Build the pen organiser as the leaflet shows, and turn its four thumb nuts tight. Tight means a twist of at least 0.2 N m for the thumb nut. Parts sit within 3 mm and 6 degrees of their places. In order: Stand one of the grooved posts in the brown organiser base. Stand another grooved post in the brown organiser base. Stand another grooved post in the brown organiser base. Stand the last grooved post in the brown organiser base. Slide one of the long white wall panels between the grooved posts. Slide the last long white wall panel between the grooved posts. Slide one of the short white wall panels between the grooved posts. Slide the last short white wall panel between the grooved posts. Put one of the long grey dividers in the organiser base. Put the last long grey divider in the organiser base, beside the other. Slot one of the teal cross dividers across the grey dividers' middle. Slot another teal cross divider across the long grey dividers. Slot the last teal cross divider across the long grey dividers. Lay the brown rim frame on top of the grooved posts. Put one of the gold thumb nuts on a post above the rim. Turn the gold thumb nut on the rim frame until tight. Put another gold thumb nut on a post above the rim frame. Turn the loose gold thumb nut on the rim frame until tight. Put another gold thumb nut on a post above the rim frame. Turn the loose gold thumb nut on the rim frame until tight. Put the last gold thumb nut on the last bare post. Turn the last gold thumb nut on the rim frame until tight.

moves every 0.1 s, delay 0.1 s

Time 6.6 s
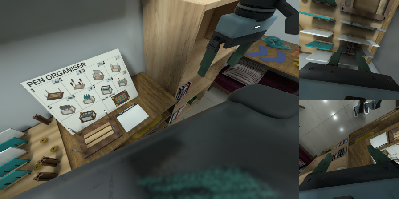C553 R549546317500600499409499459110e620496288 L320603256501600500420501439046e361544191 E476553

L500501500
hold
hold
hold
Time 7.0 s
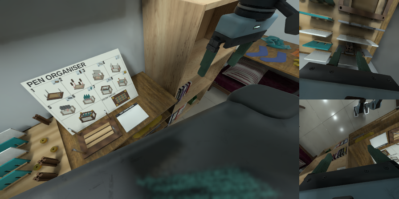C553 R549546317500600499409499459110e620496288 L319603256500600500420500439046e361544191 E476553

E508500
E532500
E565500
E596500
E613500
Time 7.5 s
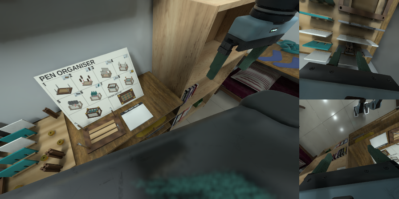C553 R558546310500600499405499470110e625496274 L323603276500600500414500449046e357544207 E482553

E612500
E591500
E557500
hold
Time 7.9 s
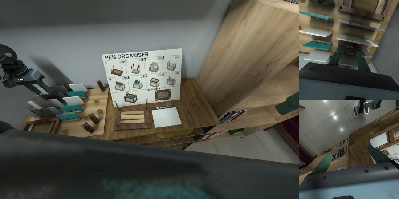C553 R586546275499600499401499516110e629496212 L361603351500600500400500493046e360544274 E509553

hold
hold
hold
hold
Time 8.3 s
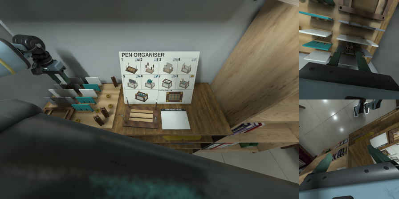C553 R589546266499600499403499526110e627496199 L373603363500600500400500503046e364544287 E515553

hold
L500507500
L500515500
L500523500
L500527500
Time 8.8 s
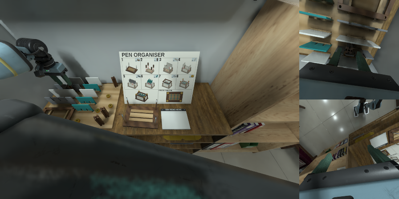C553 R589546266499600499403499526110e627496199 L373608364500600500400500503046e364545287 E515553

L500524500
L500516500
L499507500
L499502500
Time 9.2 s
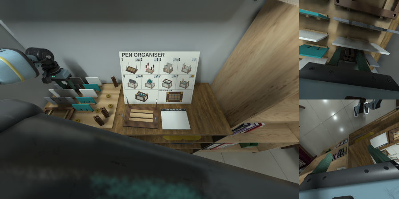C553 R589546266499600499403499526110e627496199 L373617364500600500400500503046e365548288 E515553

hold
L500500500500500500460
L500500500500500500460
L500500500500500500461
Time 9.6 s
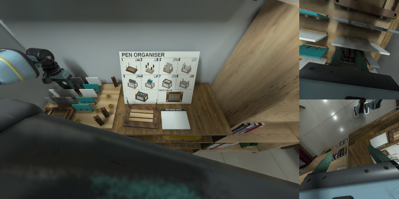C553 R589546266499600499403499526110e627496199 L372617364500600500400500503032e365548288 E515553

hold
hold
hold
L500493500
L500485500
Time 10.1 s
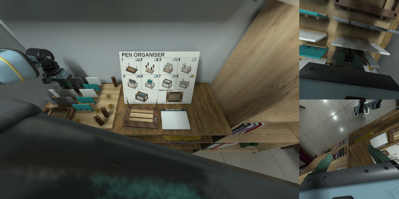C553 R589546266499600499403499526110e627496199 L372617364500600500400500503022e365548288 E515553

L500473500
L501462500
L505454498
L511455495
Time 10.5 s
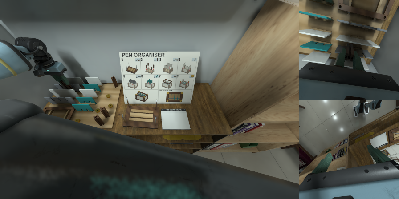C553 R589546266499600499403499526110e627496199 L373603363500600500400500503022e364545287 E515553

L524468487
L537484479
L544493476500501500500
L545497475
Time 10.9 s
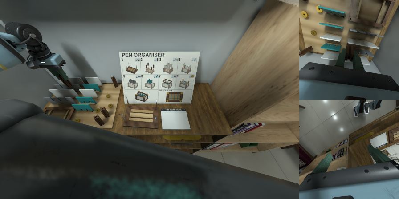C553 R589546266499600499403499526110e627496199 L385591357500600501400500503022e362542284 E515553

L546498474499501499500
L546498474
L546497474e502497504
L546497474499501500500e504497508
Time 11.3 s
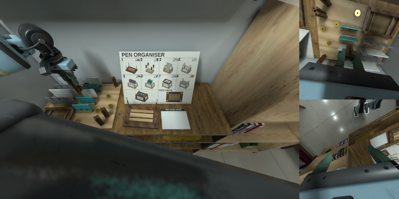C553 R589546266499600499403499526110e627496199 L405590345500600500400500504022e361542282 E515553

L547497475
L546498475
L546497475500501499500
L546498474
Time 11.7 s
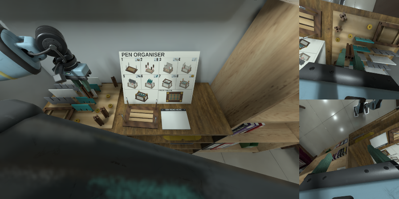C553 R589545266499600499403499526110e627496199 L425588334499600500400499505022e364541287 E515553

L546497475
L545497475
L545497475499501500500e525499529
L545497475e528497530
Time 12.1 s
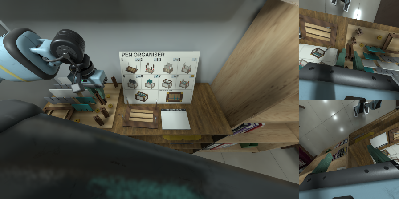C553 R589545266499600499403499526110e627496199 L445587323500600500400500506022e372542297 E515553

L542497477500501499500
L537498479
L526500485
L515502492
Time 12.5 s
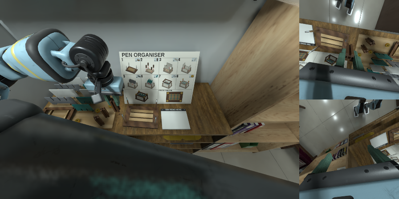C553 R589546266499600499403499526110e627496200 L463586313500600500400500508022e385542310 E515553

L506502497
hold
hold
L500501500
hold
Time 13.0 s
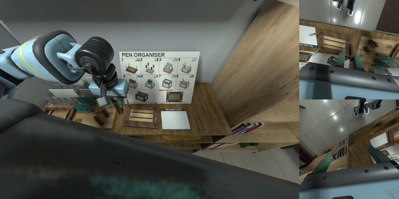C553 R589546266499600499403499526110e627496200 L465587312501600500400501507022e389543313 E515553

L500500500
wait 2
L500504500500501501500
L500507499
L500508499
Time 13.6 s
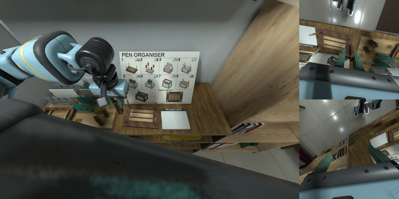C553 R589546266499600499403499526110e627496200 L465588312500600500400500508022e389543313 E515553

L500508499
L500507499
L500505500
hold
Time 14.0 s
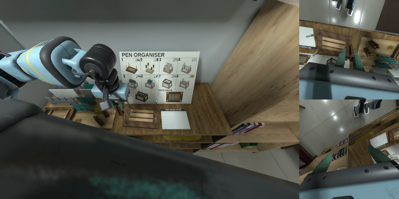C553 R589546266499600499403499526110e627496200 L466591312500600500400500508022e389545313 E515553

hold
L500506500
L500512500
L500518499
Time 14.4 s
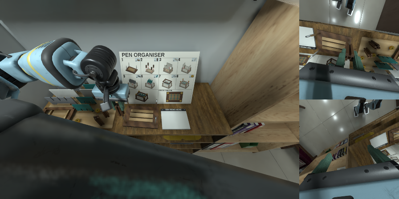C553 R589546266499600499403499526110e627496200 L466593312500600500400500508022e389546313 E515553

L500523500
L500529500
L500533500e499513498
L500532499e499512498
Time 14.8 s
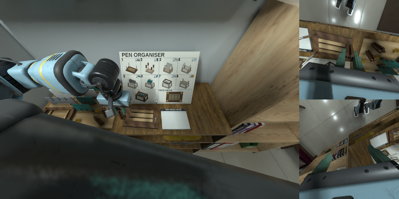C553 R589546266499600499403499526110e627496200 L466603312500600500400500508022e389551312 E515553

L499527499
L500519499
L500511499
L500505499
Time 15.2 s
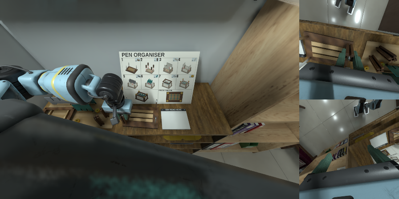C553 R589546266499600499403499526110e627496199 L466614312500600500400500508022e389556311 E515553

hold
hold
hold
L500500499500500500513
hold
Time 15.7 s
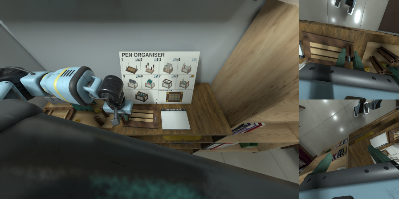C553 R589546266499600499403499526110e627496199 L466616312500600500400500508022e389556311 E515553

hold
hold
L500496501
L500490501
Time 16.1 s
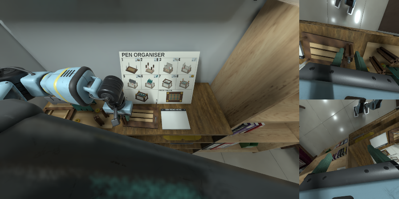C553 R589546266499600499403499526110e627496200 L466616311500600500400500508035e389556311 E515553

L499480501
L498469501
L492465503500497500511
L483470507500491500500
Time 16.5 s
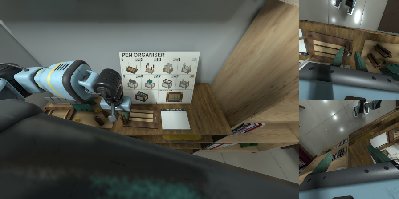C553 R589546266499600499403499526110e627496199 L465607312500600500400500508035e388553311 E515553

L474479510500486500500
L469488513499484500500
L467497514499483500500
L467505514500482500500
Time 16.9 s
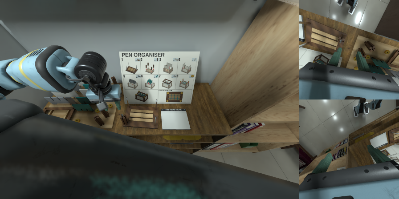C553 R589546266499600499403499526110e627496200 L455597316500600500401500490046e379547304 E515553

L469510513501483501500
L472513512500485501500
L477513509500488500500
L485509506501492500500
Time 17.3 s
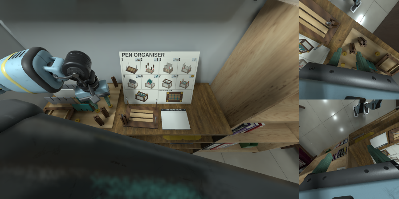C553 R589546266499600499403499526110e627496199 L441601322500600500406500465046e369547294 E515553

L492505503500496500500
L497502501500498500500
hold
hold
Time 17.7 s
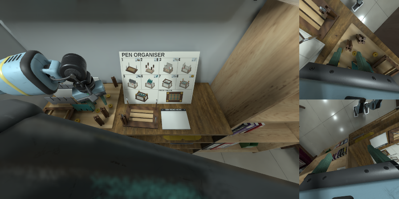C553 R589546266499600499403499526110e627496199 L437603323500600500410500457046e367547291 E515553

hold
hold
L501504501500502500500
L501509501500503500500
L500515500500504500500e501501501
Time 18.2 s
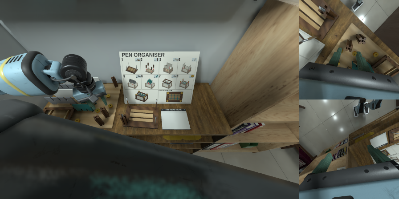C553 R589546266499600499403499526110e627496200 L437605324500600500409500459046e367547291 E515553

L500521499500505500500e501502501
L500521500
L500519500
L500515500
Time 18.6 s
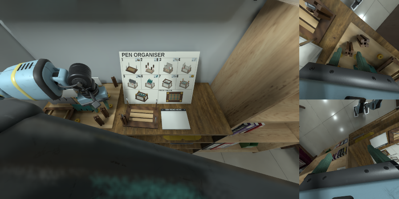C553 R589546266499600499403499526110e627496199 L437613324500600500407500463046e367548291 E515553

L500510500
L500505499
hold
hold
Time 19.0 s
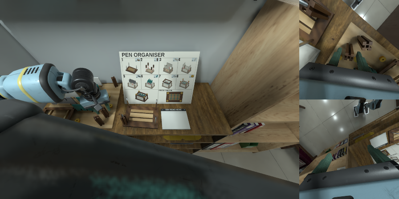C553 R589546266499600499403499526110e627496199 L437617323500600500407500463046e368550291 E515553

L500499501500500500460
L500500501500500500460
L500500500500500500460
hold
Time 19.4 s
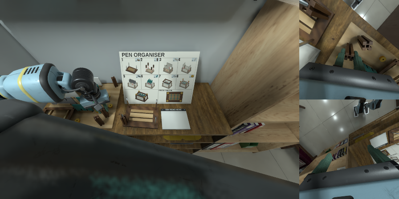C553 R589546266499600499403499526110e627496199 L437617324500600500407500463022e368550292 E515553

hold
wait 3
L500493500
L500485500
L500472501
